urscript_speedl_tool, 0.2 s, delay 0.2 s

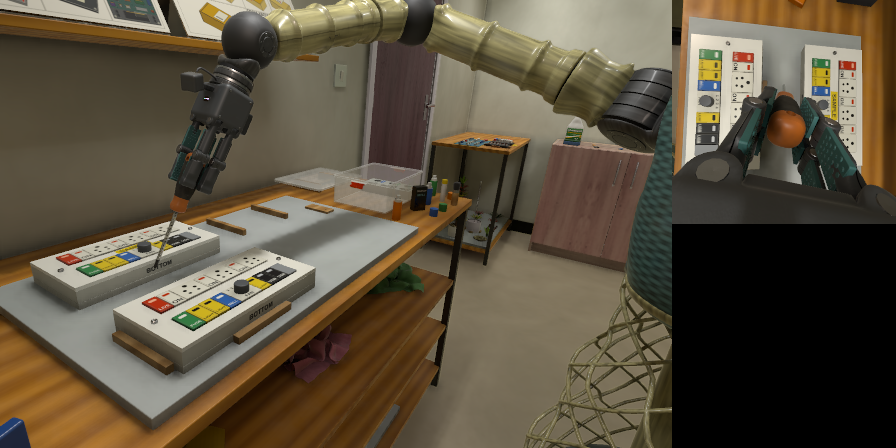R -218 154 622, -34 88 -32, -69 0 72, 28. Base. Camera 1138, 2 34 94, 100 -5 0

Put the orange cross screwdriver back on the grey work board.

speedl(in_tool([-0.074, 0.041, 0.050, 0.18, 0.18, -0.23]), a=5)
rq_move(210)
set_base([0.000, 0.000, 0.00])
